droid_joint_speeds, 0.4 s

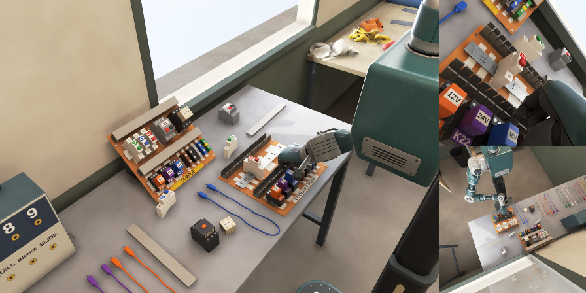R joints 3 36 -62 125 -21 -89 65, 320 -89 64, 1 -20 -98, 100 -4 2, 13, tips 13 26 124, 15 63 125, 7 45 63, -10 43 56, -22 42 50. Torso joints 845. Base. Camera -51 660 883, 51 -56 -65, -75 -66 -3

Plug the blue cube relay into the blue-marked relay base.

[0.00, 0.00, 0.00, 0.00, -0.01, 0.00, 0.00, 1.00, 0.000, 0.000, 0.000, 0.000, 0.000, 0.000, 0.000, 0.000, 0.000, 0.000, 0.000, 0.000, 0.000, 0.000, 0.000, 0.000, 0.000, 0.000, 0.000]
